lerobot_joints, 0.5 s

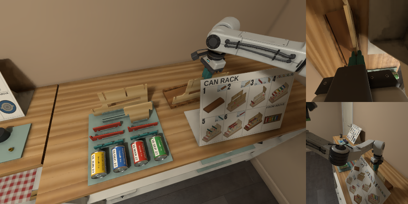R joints 67 79 -96 91 80 -84 121, 846 -275 158, 0 1 -100, -99 12 0, 5. Torso joints 572. Base. Camera 510 162 606, 56 -27 -79, -43 -90 0
{"j1.pos": 67.2, "j2.pos": 79.4, "j3.pos": -95.7, "j4.pos": 90.6, "j5.pos": 79.9, "j6.pos": -84.0, "j7.pos": 121.3, "grip.pos": 6, "t1.pos": 571.7, "forward.pos": 0.0, "left.pos": 0.0, "turn_left.pos": 0.0}

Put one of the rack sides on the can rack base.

{"j1.pos": 66.5, "j2.pos": 78.8, "j3.pos": -96.9, "j4.pos": 91.1, "j5.pos": 77.7, "j6.pos": -83.8, "j7.pos": 123.0, "grip.pos": 0, "t1.pos": 571.6, "forward.pos": 0.1, "left.pos": 0.1, "turn_left.pos": 0.0}
